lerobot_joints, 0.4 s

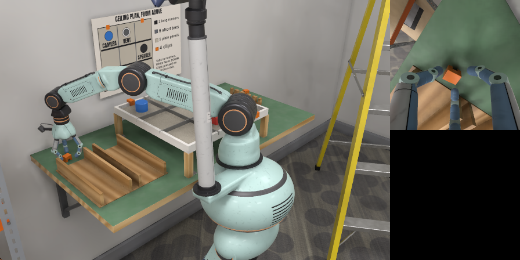R joints -31 66 44 -4 65 110, 582 353 22, 0 -1 -100, 22 -98 1, 54, tips 0 -35 147, 30 18 147, -31 17 147. Torso joints 303. Base. Camera -815 957 891, 64 -61 -47, -69 -73 0
{"j1.pos": -30.8, "j2.pos": 65.6, "j3.pos": 44.4, "j4.pos": -4.2, "j5.pos": 65.3, "j6.pos": 109.8, "grip.pos": 38, "thumb_x.pos": 0.0, "thumb_y.pos": -34.7, "thumb_z.pos": 146.7, "index_x.pos": 30.3, "index_y.pos": 17.9, "index_z.pos": 146.9, "middle_x.pos": -30.6, "middle_y.pos": 17.3, "middle_z.pos": 146.6, "t1.pos": 302.7, "forward.pos": 0.0, "left.pos": 0.0, "turn_left.pos": 0.0}

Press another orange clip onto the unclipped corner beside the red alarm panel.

{"j1.pos": -30.9, "j2.pos": 65.6, "j3.pos": 44.4, "j4.pos": -4.2, "j5.pos": 65.2, "j6.pos": 109.8, "grip.pos": 23, "thumb_x.pos": 0.0, "thumb_y.pos": -26.7, "thumb_z.pos": 146.7, "index_x.pos": 18.4, "index_y.pos": 10.9, "index_z.pos": 147.5, "middle_x.pos": -19.3, "middle_y.pos": 10.8, "middle_z.pos": 147.7, "t1.pos": 302.8, "forward.pos": 0.0, "left.pos": 0.0, "turn_left.pos": 0.0}
